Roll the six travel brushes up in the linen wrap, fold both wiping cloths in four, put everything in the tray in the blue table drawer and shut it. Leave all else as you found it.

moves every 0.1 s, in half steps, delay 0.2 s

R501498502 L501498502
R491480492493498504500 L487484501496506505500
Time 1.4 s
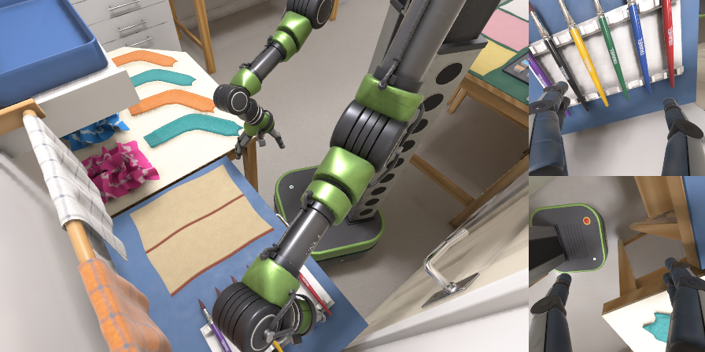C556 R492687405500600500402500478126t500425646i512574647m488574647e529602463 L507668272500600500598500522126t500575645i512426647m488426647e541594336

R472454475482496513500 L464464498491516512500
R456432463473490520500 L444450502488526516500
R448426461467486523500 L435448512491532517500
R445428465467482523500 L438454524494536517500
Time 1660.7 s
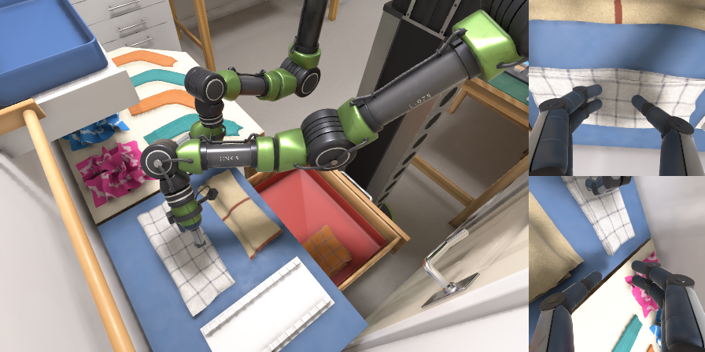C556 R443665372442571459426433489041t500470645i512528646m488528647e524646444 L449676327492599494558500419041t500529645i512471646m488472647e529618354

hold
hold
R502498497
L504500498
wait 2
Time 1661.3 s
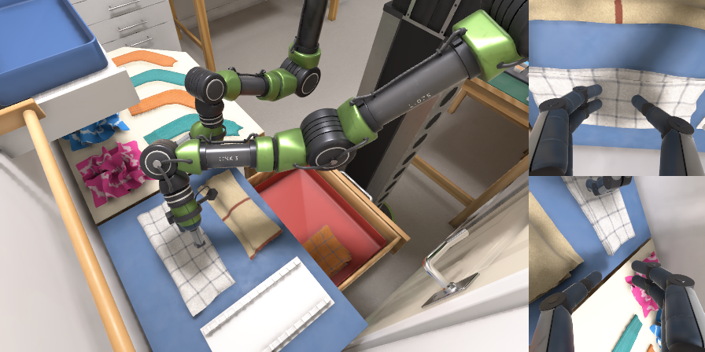C556 R443665372442571459426433489041t500470645i512528646m488528647e524646444 L449676327492599494558500419041t500529645i512471646m488472647e530618354

hold
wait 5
L502500501
L502502501
L502506501500498500500
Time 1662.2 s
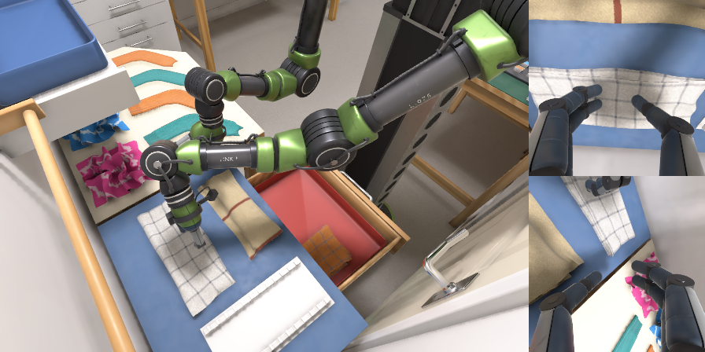C556 R443665372442571459426433489041t500470645i512528646m488528647e524646444 L449676327492599494558500419041t500529645i512471646m488472647e530618354

L502508501
L502512501501498498500
L503514502
L503514502
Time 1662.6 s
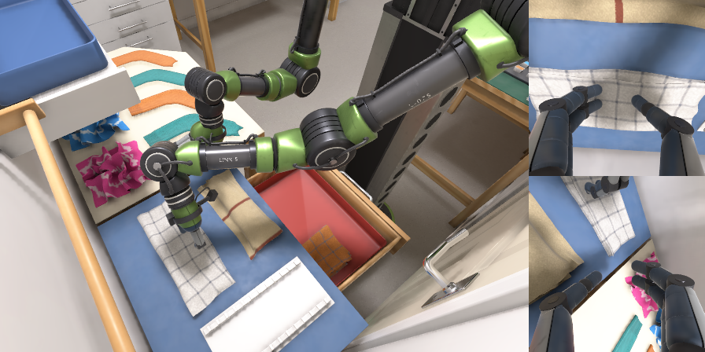C556 R443665372442571459426433489041t500470645i512528646m488528647e524646444 L449678327492600494559500419041t500529645i512471646m488472647e529617354

L504514501500498500500
L502514501
L502514501500498500500
L502514501501498498500
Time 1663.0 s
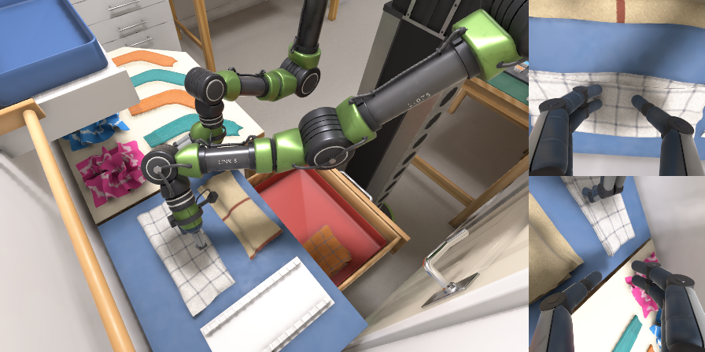C556 R443665372442571459426433489041t500470645i512528646m488528647e524646444 L449681327493600494560500420041t500529645i512471646m488472647e528616354

L503512502
L503508502502498501500
L504508501
Li500499501
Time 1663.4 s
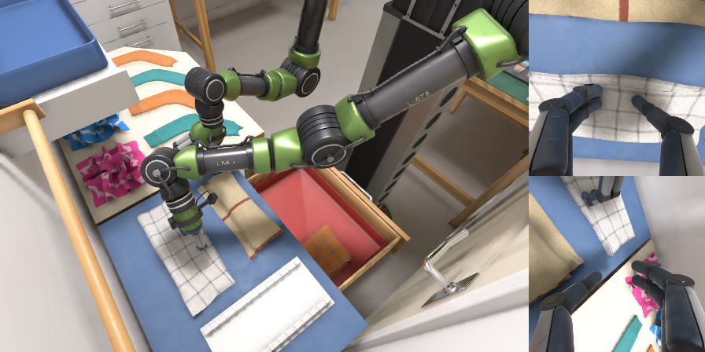C556 R443665372442571459426433489041t500470645i512528646m488528647e524646444 L449683328494600495561500420040t500529645i512472646m488472647e527615354

hold
Li500498502
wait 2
Lt500495500i500504501m500505500
hold
Lm500505500
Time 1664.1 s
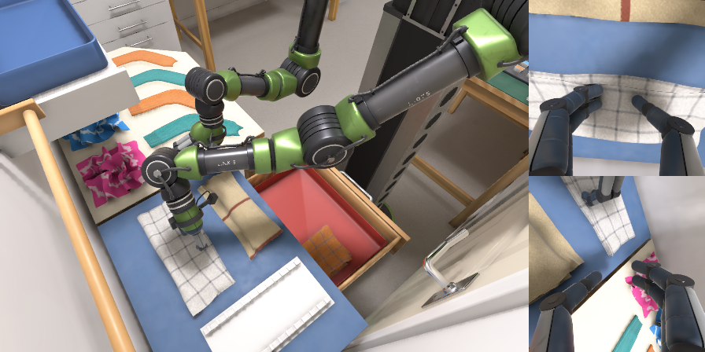C556 R443665372442571459426433489041t500470645i512528646m488528647e524646444 L449683328493600495561501421040t500529645i512473646m488472647e527615354

Lt500495500i500504501m500505500
Lt500495500i500504501m500505500
Lm500505500
Lt500495500i500504500m500505500
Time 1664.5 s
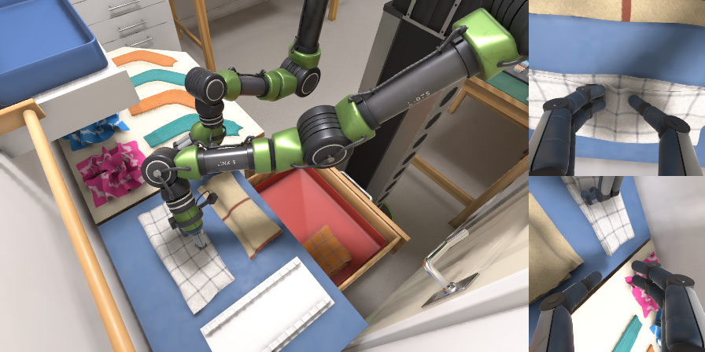C556 R443665372442571459426433489041t500470645i512528646m488528647e524646444 L449683328493600496561501421030t500524645i512476646m488478647e527615354

Lt500495500i500504500m500505500
Lt500495500i500504500m500505500
L506508499t500495500m500505500
Lt500495500i500504501m500505500
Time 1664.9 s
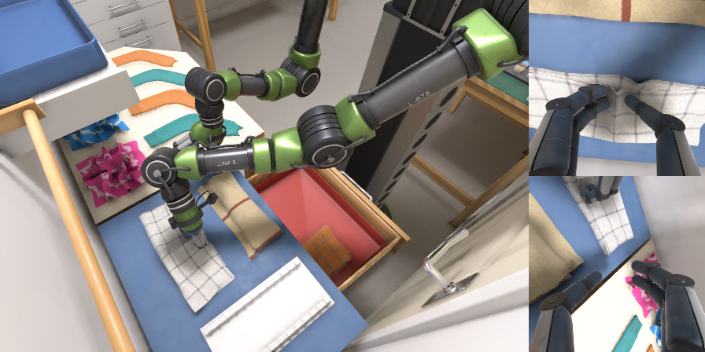C556 R443665372442571459426433489041t500470645i512528646m488528647e524646444 L449683328493600496561501421020t500519645i512479646m488484647e527615354

Lt500495500m500506500
Lt500495500i500504501m500506500
Lt500495500i500504501m500506500
Lt500495500i500504501m500506500
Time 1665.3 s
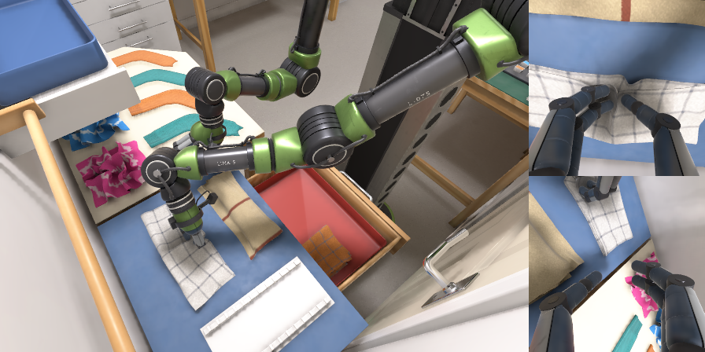C556 R443665372442571459426433489041t500470645i512528646m488528647e524646444 L449682328493600495561501421011t500514646i512482646m488490647e527615354

Lt500495500i500504501m500506500
Lt500494499i500499500m500506499
Lt500498499i500501500m500503499
Lt500491496i500506498m500508496
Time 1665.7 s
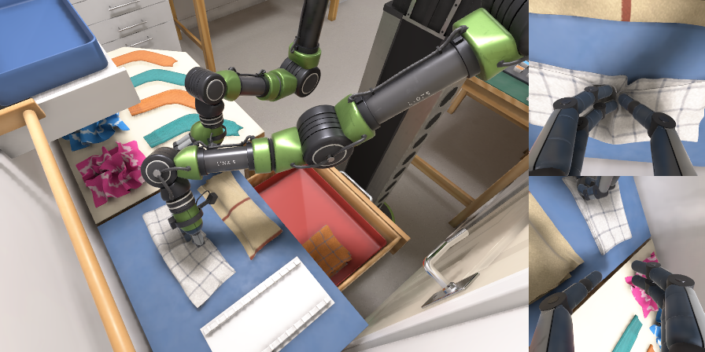C556 R443665372442571459426433489041t500470645i512528646m488528647e524646444 L449682328493600495561501421003t500510646i512485647m488495648e527615354

Lt500486493i500512497m500513494
Lt500482491i500514495m500515492
hold
hold
Li500508497
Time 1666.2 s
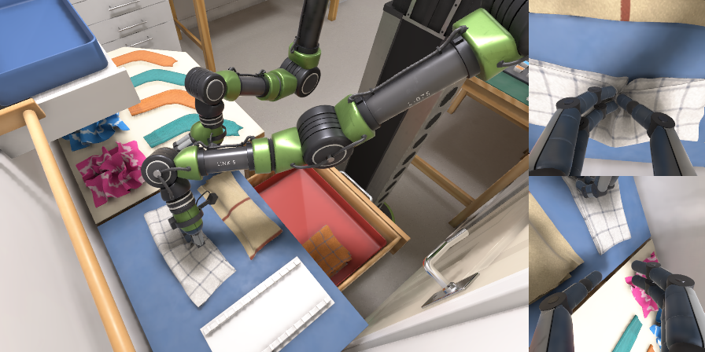C556 R443665372442571459426433489041t500470645i512528646m488528647e524646444 L449683328493600495561500421000t500508645i512491645m488495647e527615354

hold
hold
L504506501501500498500
hold
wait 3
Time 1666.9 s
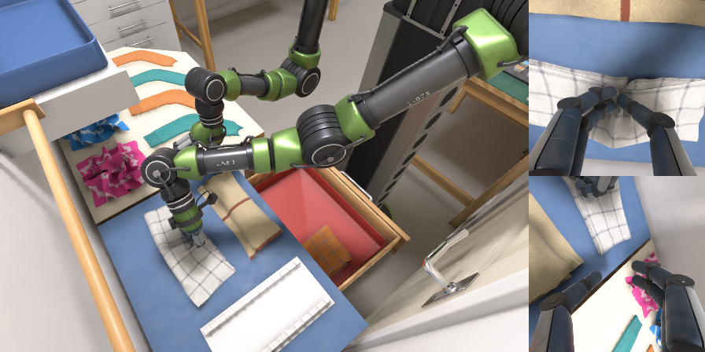C556 R443665372442571459426433489041t500470645i512528646m488528647e524646444 L449683328493600495561500421000t500508645i512491645m488495647e527615354

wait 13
L504506501502500501500
L506506499504500505500
L506504499507498510500
L506504499510498514500
L506502499513498516500
L506502499513498519500
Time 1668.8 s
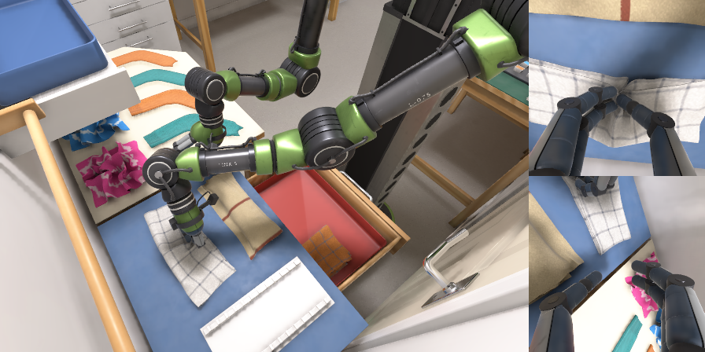C556 R443665372442571459426433489041t500470645i512528646m488528647e524646444 L449683327489599498562505421000t500508645i512491645m488495647e530618353

R502498501 L506500499515498520500
L506500499515498520500
L506498499514500518500
L503498500513500519500
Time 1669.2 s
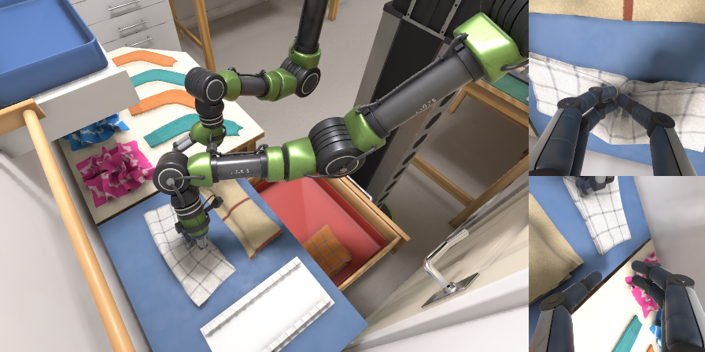C556 R443665372442571459426433489041t500470645i512528646m488528647e524646444 L449682327480598504561516423000t500508645i512491645m488495647e535623352

L503496500513498519500
L506498499515498520500
L504496498513498519500
L504496498513498516500
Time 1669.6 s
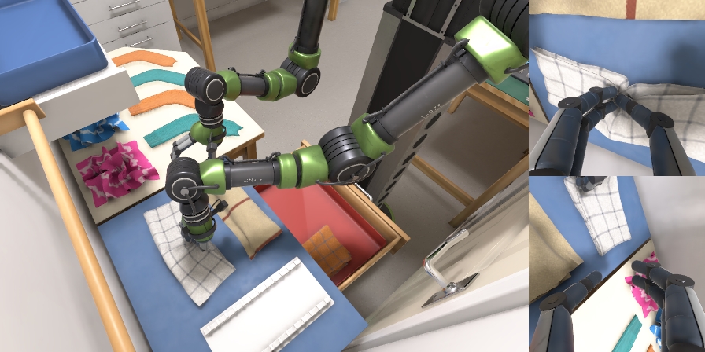C556 R443664372442571459426433489041t500470645i512528646m488528647e524646444 L449682327467593513559531426000t500506644i512492645m488495647e543629350

L503496500510498514500
L503496500507500510500
L503498500
hold
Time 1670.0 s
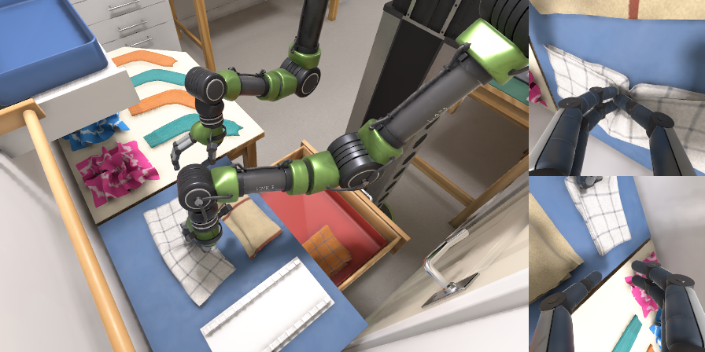C556 R443664372442571459426433489041t500470645i512528646m488528647e524646444 L449682327458589519556542429000t500506644i512492645m488495647e547631349

hold
L502498501498500499500
L502498501496500495500
L500498503493500490500
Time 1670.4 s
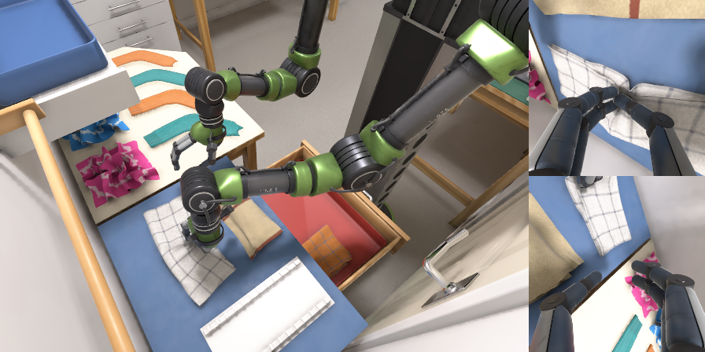C556 R443664372442571459426433489041t500470645i512528646m488528647e524646444 L449681327457588520555544429000t500506644i512492645m488495647e548632349

L500500503490502486500
L499500502487502484500
L499498502488502482500
L500498503487502481500
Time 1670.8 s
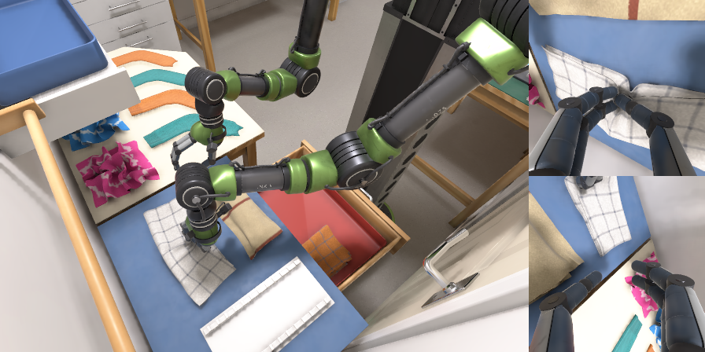C556 R443664372442571459426433489041t500470645i512528646m488528647e524646444 L449682327464592516558535427000t500506644i512492645m488495647e544629350

L502498501487502481500
L502500501487504481500
L500500500487504481500
L499500502487502481500
